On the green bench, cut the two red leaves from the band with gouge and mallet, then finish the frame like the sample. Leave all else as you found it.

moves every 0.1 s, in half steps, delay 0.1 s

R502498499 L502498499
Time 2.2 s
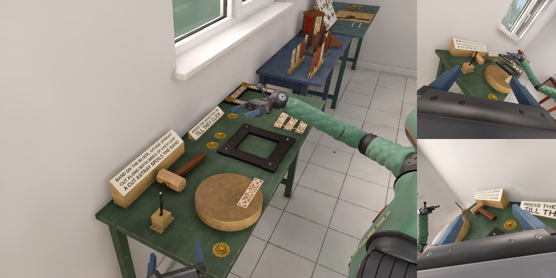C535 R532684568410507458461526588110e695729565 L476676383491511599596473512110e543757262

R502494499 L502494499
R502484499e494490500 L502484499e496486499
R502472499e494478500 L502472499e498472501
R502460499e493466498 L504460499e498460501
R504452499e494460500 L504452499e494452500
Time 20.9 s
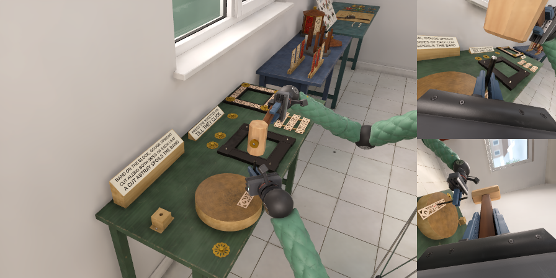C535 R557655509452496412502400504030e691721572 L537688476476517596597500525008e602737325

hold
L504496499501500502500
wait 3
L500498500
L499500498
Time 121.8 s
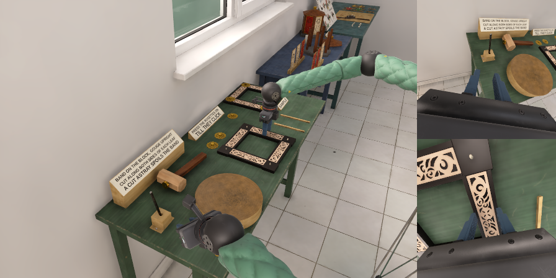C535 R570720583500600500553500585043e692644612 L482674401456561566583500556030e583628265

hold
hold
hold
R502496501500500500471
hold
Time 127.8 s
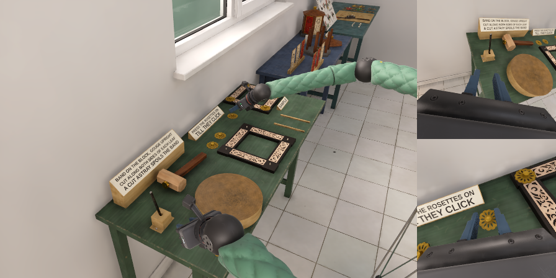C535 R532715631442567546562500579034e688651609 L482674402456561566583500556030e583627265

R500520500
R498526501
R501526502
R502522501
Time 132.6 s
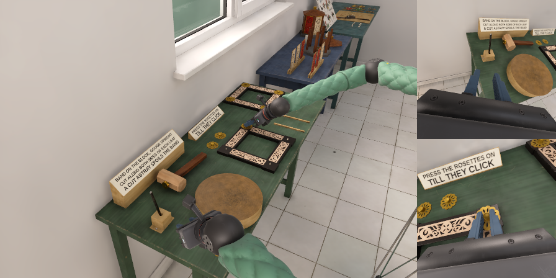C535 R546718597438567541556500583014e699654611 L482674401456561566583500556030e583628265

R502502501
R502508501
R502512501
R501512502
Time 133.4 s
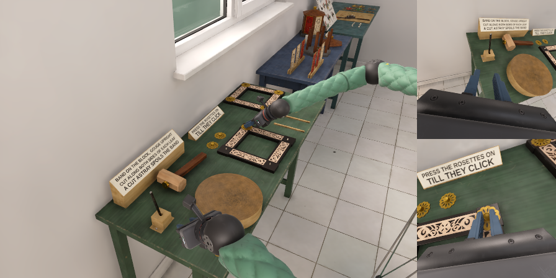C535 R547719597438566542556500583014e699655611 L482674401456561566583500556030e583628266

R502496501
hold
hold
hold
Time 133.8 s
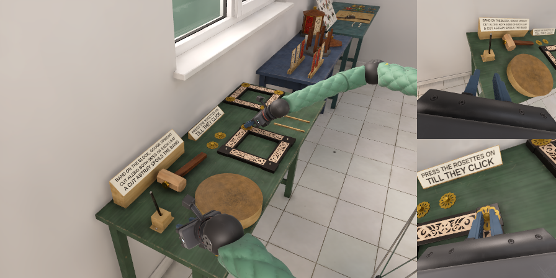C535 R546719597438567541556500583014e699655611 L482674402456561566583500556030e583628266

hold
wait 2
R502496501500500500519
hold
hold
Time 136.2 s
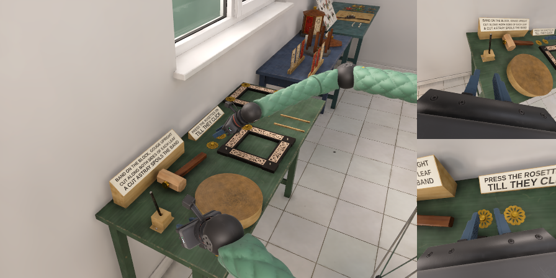C535 R505713566431567527537500593033e659654597 L482674402456561566583500556030e583628265

R491510492500498500500e476510484
R497504497e484510488
hold
hold
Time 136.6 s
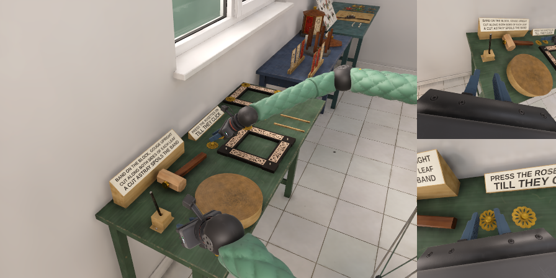C535 R503715564431567526535500593033e657655596 L482674401456561566583500556030e583628265

hold
R502504501
R502512499
R502522499
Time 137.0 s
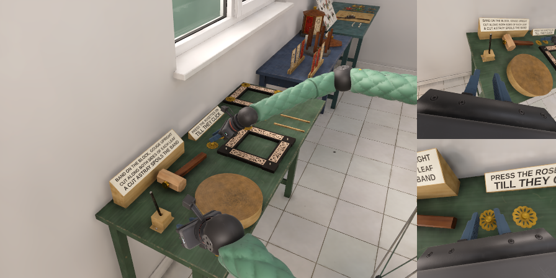C535 R503716564431567526535500594033e657656596 L482674401456561566583500556030e583628265

R499526498
R502526499
R502520499
R502512501
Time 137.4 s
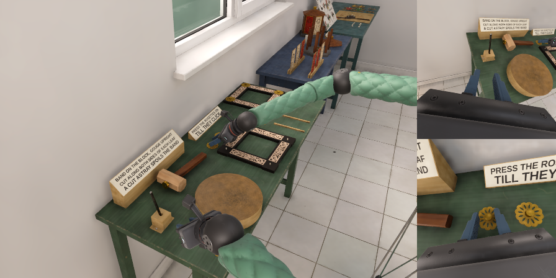C535 R503722564431567526535500594033e657659595 L482674402456561566583500556030e583628265

hold
R502500501
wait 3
R502496499500500500466
hold
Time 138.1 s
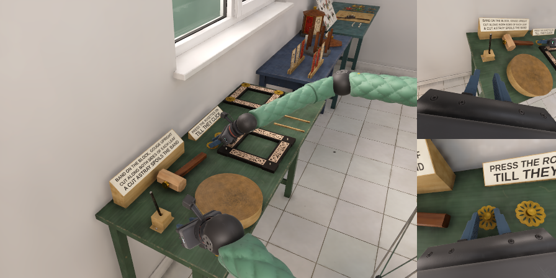C535 R502723564431567526535500594033e657660594 L482674401456561566583500556030e583628265

hold
R504498501
hold
hold
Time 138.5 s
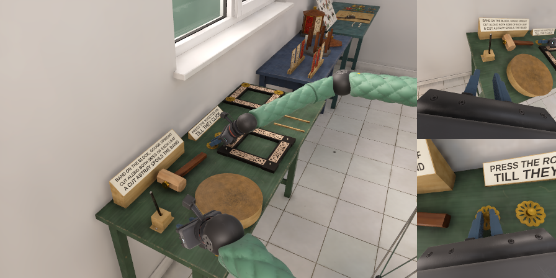C535 R503723564431567526535500594014e657660594 L482674401456561566583500556030e583628265

R502494501
R502490501
R504478499
R508464493
R519454486e502480506
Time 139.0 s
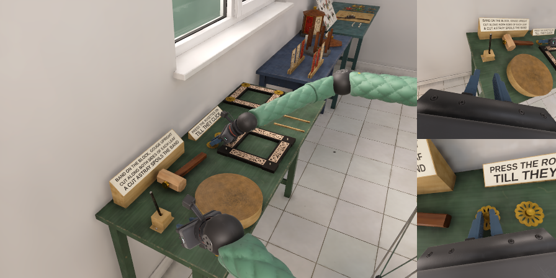C535 R503721564431567526535500593014e657658595 L482674402456561566583500556030e583628265

R536450473500498500500e507478510
R549460462500496500500e516488512
R558482456e520500511
R554502457500496500500e516510506
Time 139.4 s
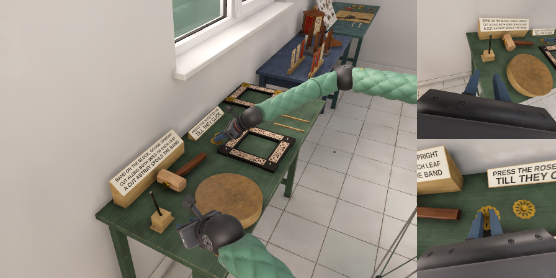C535 R510712558430567525534500594014e662655599 L482674401456561566583500556030e583627265

R544512466e511514503
R527514479e504514499
R514510490
R505504496
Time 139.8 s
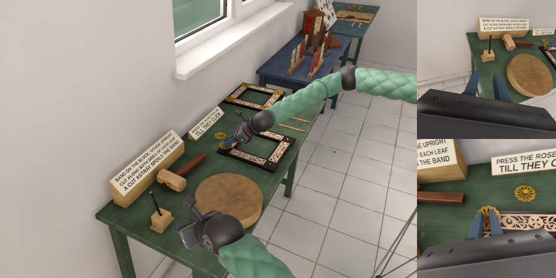C535 R518715551430567524533500595014e665657600 L482674401456561566583500556030e583628265

R504500499
hold
hold
hold
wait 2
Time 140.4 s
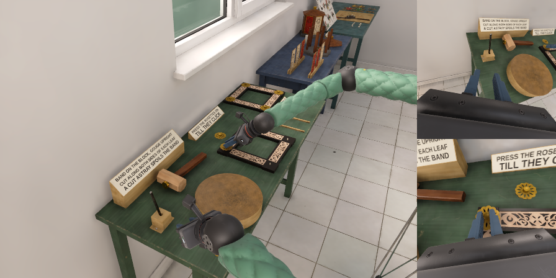C535 R518716551430567524533500595014e665657600 L482674401456561566583500556030e583628265

R502502501
R501504502
R501504502
hold
R504502501
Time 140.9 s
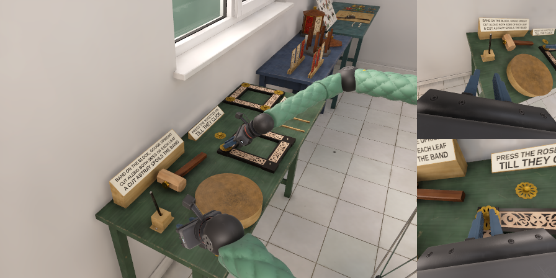C535 R518717551430567524533500595014e665658599 L482674401456561566583500556030e583628265

R504504501
R502504501
hold
hold
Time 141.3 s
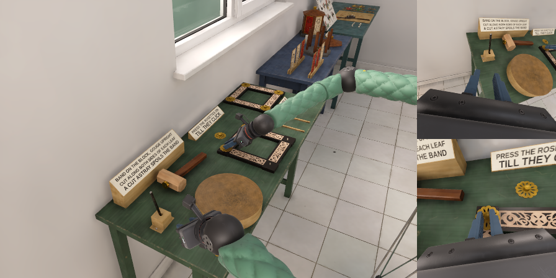C535 R518718551430567524533500595014e665658599 L482674401456561566583500556030e583628265

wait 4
R500496500
hold
hold
hold
R502502499
R502508499
R502512499
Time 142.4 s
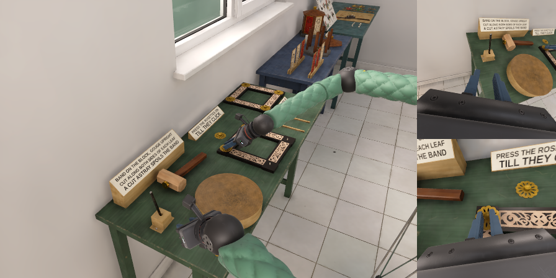C535 R518719551430567524533500594014e665659599 L482674401456561566583500556030e583628265

R500512500
hold
R500512500
hold
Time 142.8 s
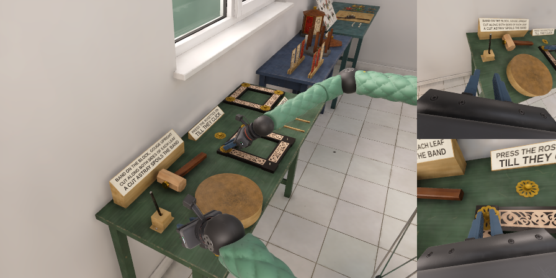C535 R518719551430567525533500594014e665660599 L482674401456561566583500556030e583628266

hold
hold
R500504500
R502498499 L502496501
R502496499
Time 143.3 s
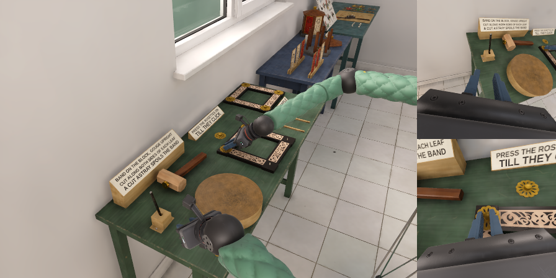C535 R518719551430567525533500594014e665660599 L482674402456561566583500556030e583628266

hold
hold
hold
hold
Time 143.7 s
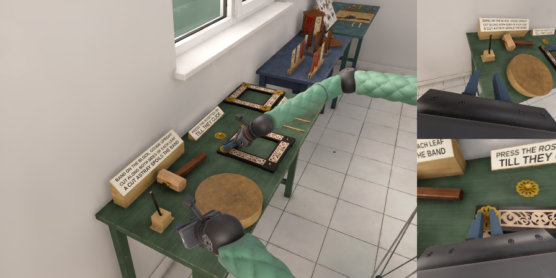C535 R518719551430567524533500595014e665660599 L482674402456561566583500556030e583628265

hold
R502496499498500501519
hold
R502496501
hold
R502494501e491494497
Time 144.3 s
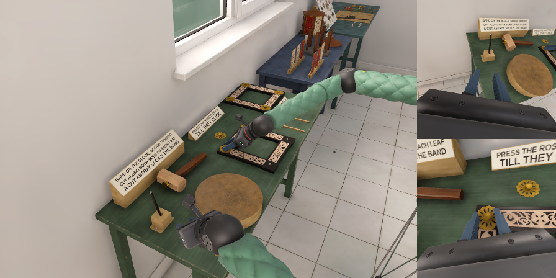C535 R518719551430567524533500595033e665660599 L482674401456561566583500556030e583628265

R502486501
R500472515
R498462534500504500500
R492460565500508500500
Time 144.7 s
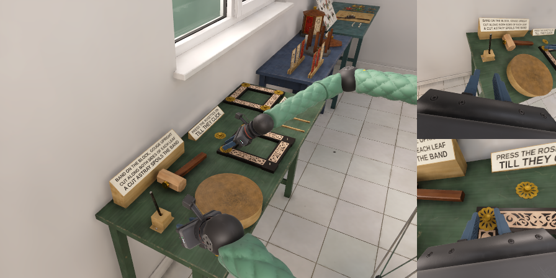C535 R517715553430567524533500594033e666656600 L482674402456561566583500556030e583628265

R486470592500512500500e502480506
R482486610500512500500e501486504
R481498606500512500500e498494501
R486508588500510500500e497506497
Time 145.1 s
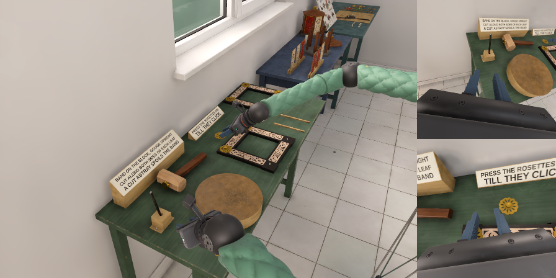C535 R514711572432568529540500592033e668653602 L482674402456561566583500556030e583628265

R492514563e492508494
R497516532501504502500
R501512516
R502508506
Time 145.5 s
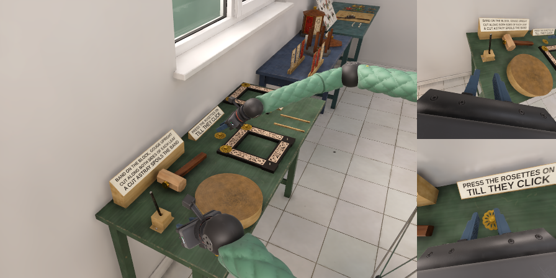C535 R512714583433567532544500590033e668654602 L482674402456561566583500556030e583627265

hold
hold
hold
R504502501
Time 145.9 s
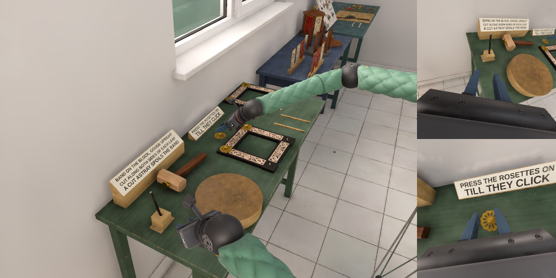C535 R512715584433567533544500590033e668654602 L482674402456561566583500556030e583627265

R505510503
R504520505
R504526505
R504526505
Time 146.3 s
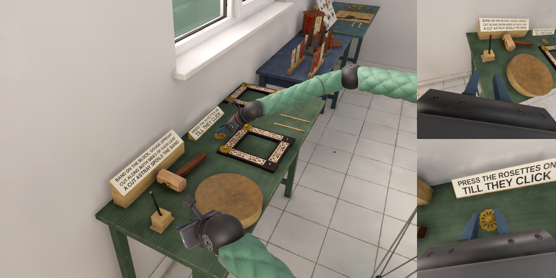C535 R512719584433567533544500590033e669657601 L482674402456561566583500556030e583628265

R505522503
R502514501
R502506499
hold
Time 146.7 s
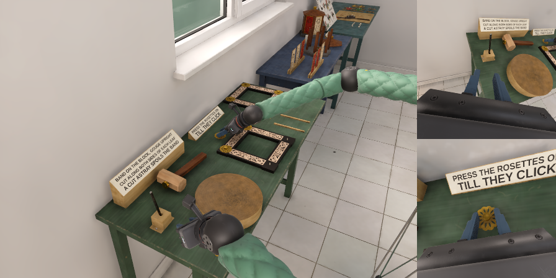C535 R512723585433567533544500590033e669659601 L482674402456561566583500556030e583627265

hold
hold
R502496501500500500466
hold
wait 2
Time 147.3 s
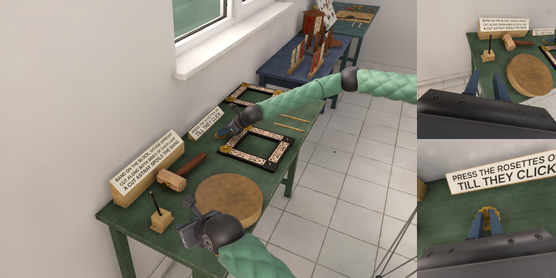C535 R512723585433567533544500590015e669659601 L482674402456561566583500556030e583628265

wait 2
R504494499
R504488499e489492497
R510476499
R522464498
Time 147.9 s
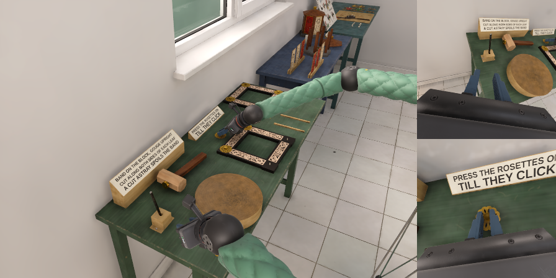C535 R513721585433567533544500590015e669657601 L482674402456561566583500556030e583628265

R544456493500502500500
R570452490500504500500
R591460483500504500500e557488525
R607474481500506500500e566486526
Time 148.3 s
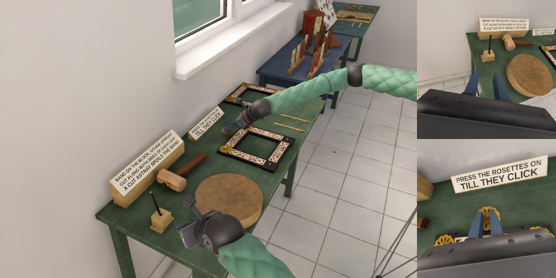C535 R525713582434567534546500589015e679654606 L482674402456561566583500556030e583628265

R619486479500506500500
R623496478499506498500
R625500479499508498500e581500520
R627500479500508500500e580498516
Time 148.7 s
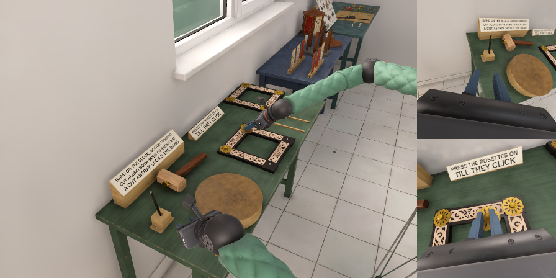C535 R550711577436567537550500587015e698652611 L482674402456561566583500556030e583628265

R625500478500506500500e581498513
R625500478500506500500e584502510
R623502478500506500500e581500507
R619510479499506498500e578502504
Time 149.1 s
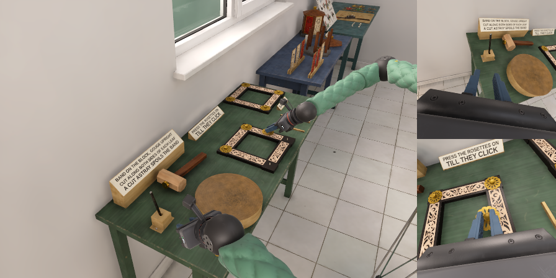C535 R575711572437567540554500584015e717651614 L482674402456561566583500556030e583628265

R599514483499506498500e563502502
R580518487e550504500
R550518492e527504498
R526514496
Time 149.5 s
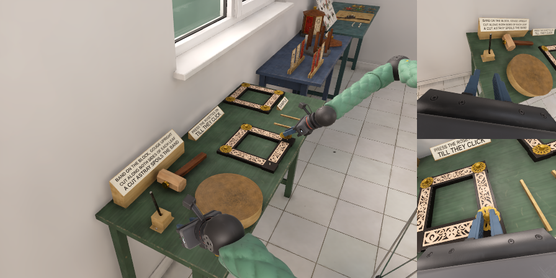C535 R591714569439567542556500583015e728652614 L482674401456561566583500556030e583628266

R510508499
hold
hold
hold
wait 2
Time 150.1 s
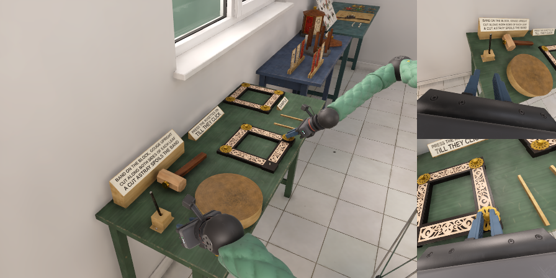C535 R592716569439567542556499583015e729652614 L482674402456561566583500556030e583628266

hold
R500502500
R498506501
hold
hold
